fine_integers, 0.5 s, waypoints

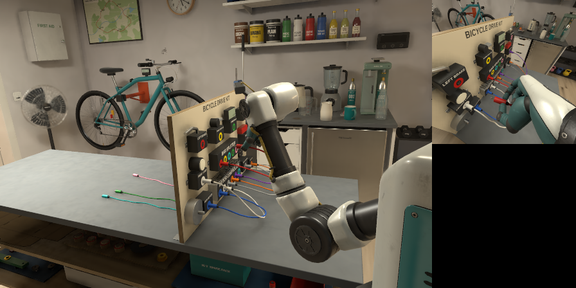R 598 -224 282, 39 31 -87, 60 -80 -1, 2, tips 19 34 106, 19 56 108, 7 45 62, -10 43 56, -22 42 51. Base. Camera -46 340 560, 78 -56 -29, -60 -80 -5
59826,-22440,28170,-27278,-9033,-7257,180,1859,3387,10650,1856,5607,10778,659,4527,6249,-1011,4349,5556,-2199,4174,5076,0,0,0

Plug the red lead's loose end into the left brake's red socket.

64873,-18734,28683,-28692,-6471,-7372,0,1924,3899,10441,1978,5058,10462,662,4457,6319,-1022,4374,5519,-2133,4094,5150,2,-7,0
